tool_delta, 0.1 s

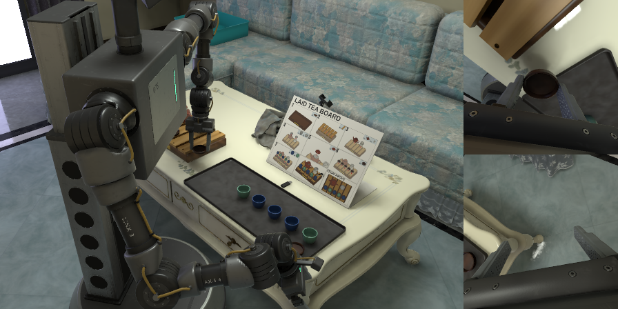R 204 957 794, 49 87 4, -8 9 -99, 110. L -129 962 1545, -4 98 -19, 98 0 -18, 58. Base. Camera 1505, 0 54 84, 100 0 0

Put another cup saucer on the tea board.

R500500500 L543458490500500500497 B500500500
